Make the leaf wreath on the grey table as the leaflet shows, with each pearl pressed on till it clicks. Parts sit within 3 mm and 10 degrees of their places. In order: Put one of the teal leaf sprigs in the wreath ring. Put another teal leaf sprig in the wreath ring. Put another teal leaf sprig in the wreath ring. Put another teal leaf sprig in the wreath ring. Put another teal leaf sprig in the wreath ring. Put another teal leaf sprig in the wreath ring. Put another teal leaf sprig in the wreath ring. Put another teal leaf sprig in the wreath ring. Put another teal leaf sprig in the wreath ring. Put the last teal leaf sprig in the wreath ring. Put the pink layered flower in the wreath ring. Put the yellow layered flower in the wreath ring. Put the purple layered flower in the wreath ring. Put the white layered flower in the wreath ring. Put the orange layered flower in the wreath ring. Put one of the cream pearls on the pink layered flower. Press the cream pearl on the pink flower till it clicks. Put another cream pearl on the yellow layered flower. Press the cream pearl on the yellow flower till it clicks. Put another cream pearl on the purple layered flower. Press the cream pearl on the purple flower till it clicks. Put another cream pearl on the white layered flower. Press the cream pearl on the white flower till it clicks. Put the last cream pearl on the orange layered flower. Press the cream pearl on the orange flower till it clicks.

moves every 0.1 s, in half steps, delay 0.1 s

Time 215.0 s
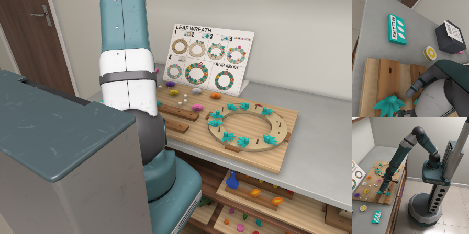C534 R460630471518596480469525592016t515525625i515568625m506544574e469505399

hold
hold
hold
R493502497500498500500
R490506495
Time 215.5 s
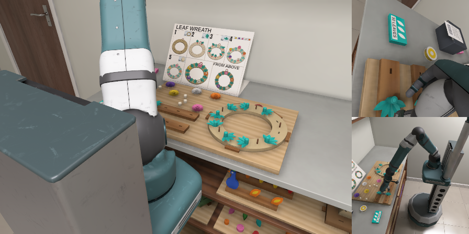C534 R459630471518596480469524592016t515525625i515568625m506544574e469506399

R487510494500496500500
R490512495
R493516497
R499518498
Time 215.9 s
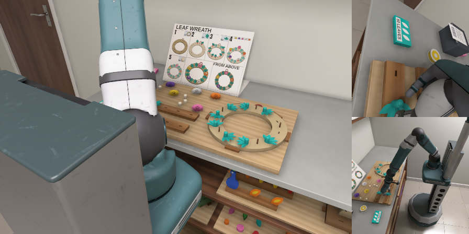C534 R457633471518596481467524591016t515525625i515568625m506544574e468507400

R500520500
R500518500
R500512500
R500508500
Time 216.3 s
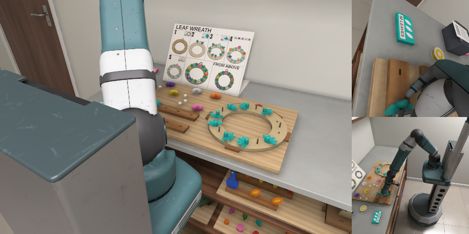C534 R457636471518596481467524591016t515525625i515568625m506544574e468509402

hold
hold
R501504497500500500500t500506500i500496501
hold
Rt500506500i500495500
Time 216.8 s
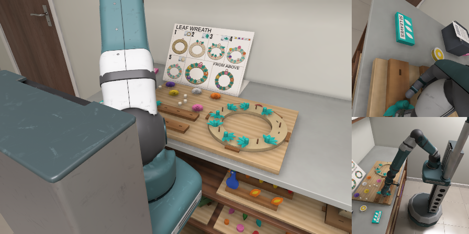C534 R457636471518597482467524591010t515529625i515565626m506544574e468509402

Rt500506500i501493500
Rt500506500i501493500
Rt500501500i501494500
Rt500503499i500497499
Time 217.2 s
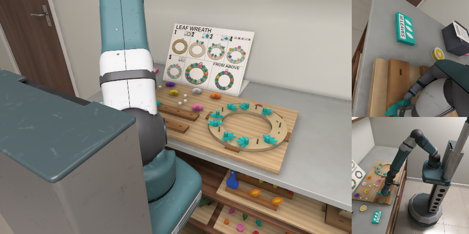C534 R457637471518597481467524591004t515533625i516560626m506544574e468509402

Rt501507498i501493498m500500499
Rt501510497i501493497m500500497
R502502499t501510497
Ri501493498m500500497
Rm500500497
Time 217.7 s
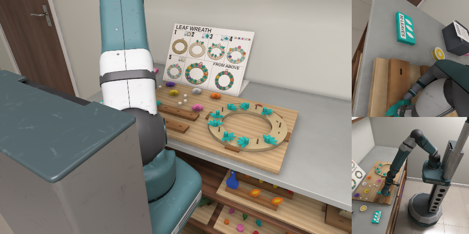C534 R457637470518597481467524591003t515534625i516559626m506544571e468509402

Ri501492498m500500497
hold
R500494500m500500497
R502484499
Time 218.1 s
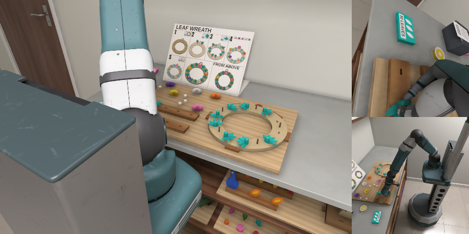C534 R457636470518596481467524591003t515534625i516559626m506544568e468509402

R503466501
R506452498500502500500m500500498
R523450495500508500500
R546458487499516503500
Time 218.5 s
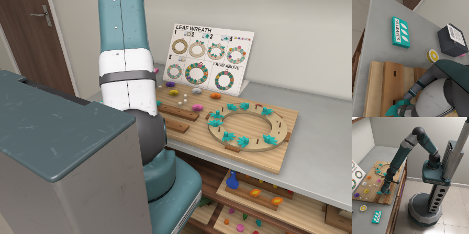C534 R459628470517597481469524592003t515534625i516559626m506544565e469504397

R580474479499528506500
R610488471499538506500
R629496467500546507500
R638498463500550507500
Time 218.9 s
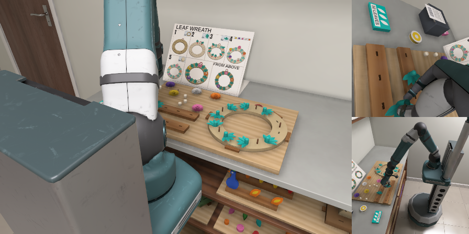C534 R479624464507597477493523597003t515534625i516559626m506544565e478499391

R641500461500550507500
R641500461500550507500
R642500458500552507500
R645500456502552506500
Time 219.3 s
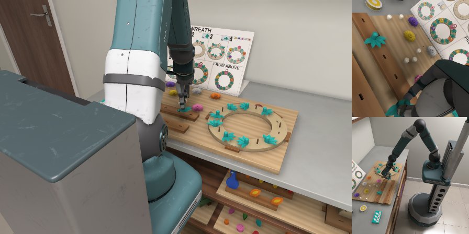C534 R506624456493597477528524593003t515534625i516559626m506544565e489498387

R645500456502552506500
R645500456503552505500
R644500454503550505500
R643502452503550505500
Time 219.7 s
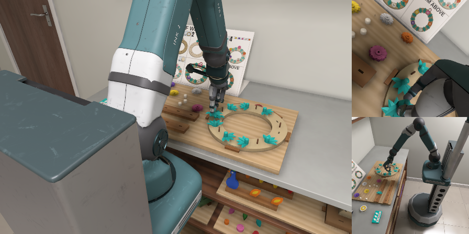C534 R534624447481597484560524577003t515534625i516559626m506544565e501498383

R641502453503548505500
R640502452503548505500
R639500450505546504500
R638500451505544504500
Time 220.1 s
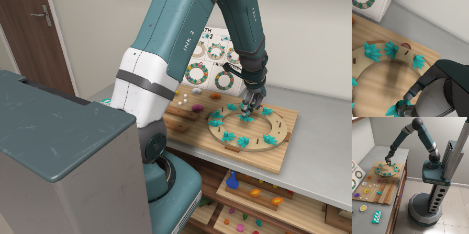C534 R562624439473596495581526552003t515534624i516559626m506544565e513502380

R622504457505540504500
R602508462504532502500
R569520474503520501500
R540532484502510499500
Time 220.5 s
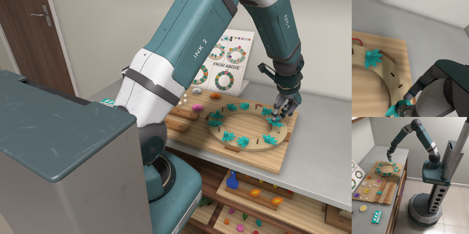C534 R582626432470595505591527533003t515534624i516559626m506544565e523507378

R518534491
R507524496500502500500
R503512498
R502506499
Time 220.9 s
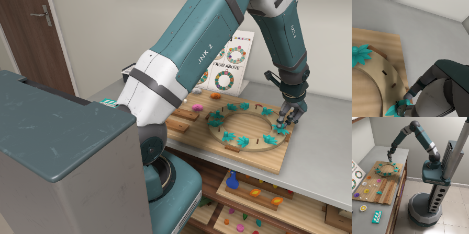C534 R585631431470595506591527531003t515534624i516559626m506544565e526511379

R502504499t500508498m500500499
R500502500
hold
hold
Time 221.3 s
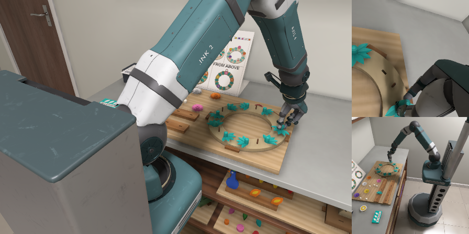C534 R585632431470595506591527531003t515534625i516559626m506544564e526511379

R500504500502504499500
R502508499503506501500
R502512499
R500512500
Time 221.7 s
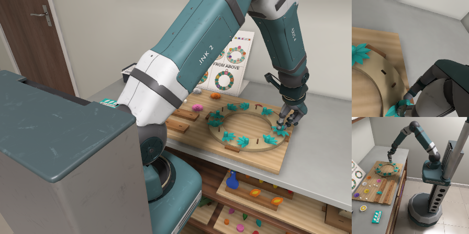C534 R585633431470595507592527528003t515534625i516559626m506544564e527512380

R498510501
R498506501
R498504504
R495502508500498500500
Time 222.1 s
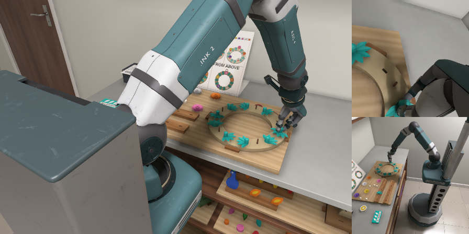C534 R585635431470595508592527529003t515534625i516559626m506544564e527513380

R495500508
R494500506
Rt501506499i501494498m500500501
Rt501505499m500500502
